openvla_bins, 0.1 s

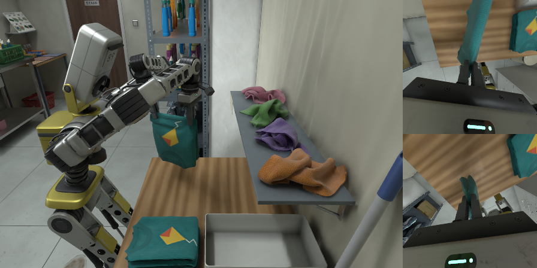R -40 -49 1019, 1 90 45, -36 42 -83, 8. L -180 -75 1069, 23 90 36, -36 42 -83, 7. Base. Camera 1559, -1 -89 -45

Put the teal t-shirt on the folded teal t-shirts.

128 128 128 128 128 128 15 128 128 128 128 128 128 10 128 128 126
